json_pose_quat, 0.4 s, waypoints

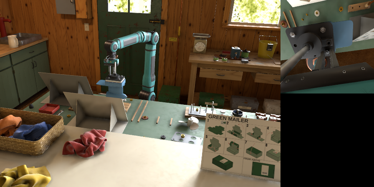R 534 -206 281, 0 0 -100, 8 -100 0, 17. Base. Camera 2325 428 967, -89 -20 -41, -22 97 2
{"arm": {"position": [0.534, -0.206, 0.281], "rotation": [0.002, -0.999, -0.038, -0.001], "gripper": 0.017}, "base": [0.000, 0.000, 0.000]}

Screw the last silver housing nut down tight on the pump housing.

{"arm": {"position": [0.536, -0.209, 0.280], "rotation": [0.003, -0.877, -0.480, 0.000]}}
